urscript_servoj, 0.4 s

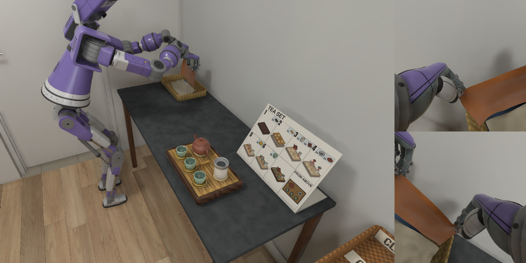R joints 89 15 -62 75 22 -69 52, 689 -28 957, 21 0 -98, 98 2 21, 0, tips 14 36 123, 21 47 125, 7 47 122, -13 47 121. L joints 76 19 -29 72 18 -66 23, 719 186 956, 21 1 -98, -98 -3 -21, 0, tips 15 -49 120, 23 -57 126, 4 -54 125, -13 -49 122. Torso joints 442. Base. Camera -65 -1518 1636, 38 72 -59, 89 -45 3
servoj([1.5485, 0.2630, -1.0803, 1.3031, 0.3877, -1.2071, 0.9076]) # right
rq_move(255) # right
set_thumb([0.014, 0.036, 0.123]) # right
set_index([0.021, 0.047, 0.125]) # right
set_middle([0.007, 0.047, 0.122]) # right
set_ring([-0.013, 0.047, 0.121]) # right
servoj([1.3293, 0.3231, -0.5004, 1.2502, 0.3068, -1.1594, 0.4011]) # left
rq_move(255) # left
set_thumb([0.015, -0.049, 0.120]) # left
set_index([0.023, -0.057, 0.126]) # left
set_middle([0.004, -0.054, 0.125]) # left
set_ring([-0.013, -0.049, 0.122]) # left
set_torso([0.442])
set_base([0.000, 0.000, 0.0000])

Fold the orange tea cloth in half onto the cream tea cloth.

servoj([1.5214, 0.2643, -1.0867, 1.3002, 0.3652, -1.1855, 0.9193]) # right
set_thumb([0.020, 0.074, 0.102]) # right
set_index([0.018, 0.023, 0.111]) # right
set_middle([0.005, 0.040, 0.118]) # right
set_ring([-0.013, 0.048, 0.121]) # right
servoj([1.2916, 0.3223, -0.5030, 1.2502, 0.2886, -1.1243, 0.4122]) # left
set_thumb([0.020, -0.078, 0.102]) # left
set_index([0.019, -0.030, 0.112]) # left
set_middle([0.005, -0.043, 0.119]) # left
